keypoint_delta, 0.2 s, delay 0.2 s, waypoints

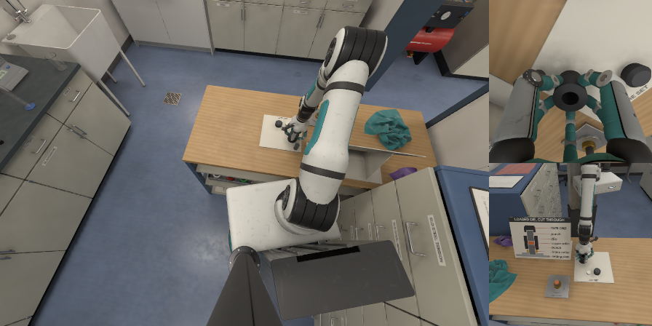R 290 876 563, 0 100 0, 46 0 89, 48, tips 0 -33 146, 31 -10 146, 18 26 146, -18 25 146, -31 -9 146. Base. Camera 934, 0 92 40, 100 0 0

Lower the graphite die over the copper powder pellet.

R500498500507499513494499488t500519491i476508488m484477486r515479487l526507487 B500500500
